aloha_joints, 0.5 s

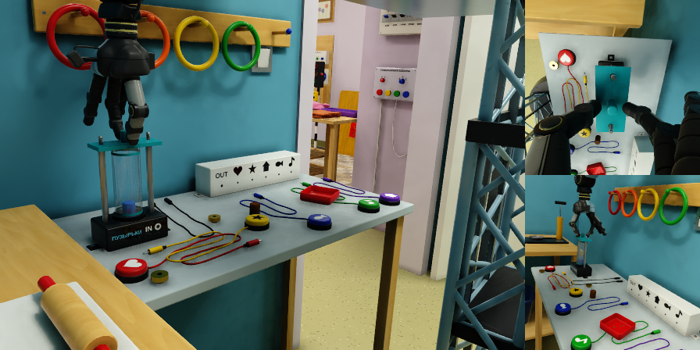R joints 6 69 53 112 97 -50 -75, 557 339 231, 4 -1 -100, 99 -14 4, 34, tips 0 -31 175, 30 117 164, 0 27 178, -30 114 165. Torso joints 773. Camera -216 812 370, 63 -73 -25, -75 -66 3
[0.100, 1.209, 0.922, 1.947, 1.686, -0.868, -1.309, 0.22, 0.000, -0.031, 0.175, 0.030, 0.117, 0.164, 0.000, 0.027, 0.178, -0.030, 0.114, 0.165, 0.773]

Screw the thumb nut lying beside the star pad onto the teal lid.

[0.106, 1.195, 0.933, 1.956, 1.698, -0.874, -1.314, 0.33, 0.000, -0.039, 0.176, 0.030, 0.124, 0.158, 0.000, 0.038, 0.178, -0.030, 0.125, 0.157, 0.773]
